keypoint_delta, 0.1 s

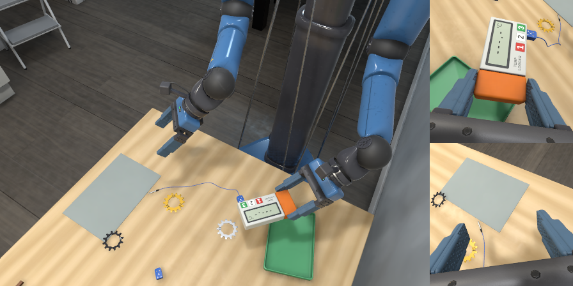R -135 670 531, -67 73 -14, -16 4 99, 94. L 183 705 358, -73 65 -20, -27 -1 96, 66. Base. Camera 820, 1 79 61, 100 -1 0

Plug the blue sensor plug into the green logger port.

R508506509494486489474478486 L539503502500499451523499481 B500500500
